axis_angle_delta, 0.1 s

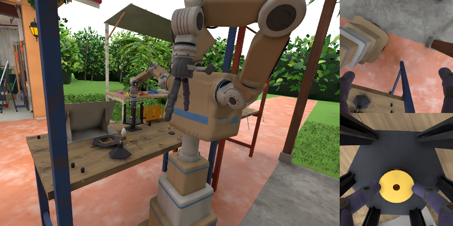R 116 -665 112, -1 -1 -100, 27 96 -1, 47, tips 0 -32 146, 0 31 146. L 315 284 410, 0 0 -100, 82 57 0, 126, tips 0 75 146, 0 -74 147. Base. Camera 584 658 515, -52 -82 -24, -85 52 9

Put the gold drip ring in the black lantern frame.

right position: 0.0 0.0 -1.4; rotation: 0.79 0.61 0.07 0.1; gripper: 3.2; thumb: 0.0 1.1 -0.3; index: 0.0 -1.7 -0.4
left position: 0.0 0.0 0.0; rotation: -0.24 0.97 0.03 0.1; thumb: 0.0 0.0 0.0
base: 0.0 0.0 0.0
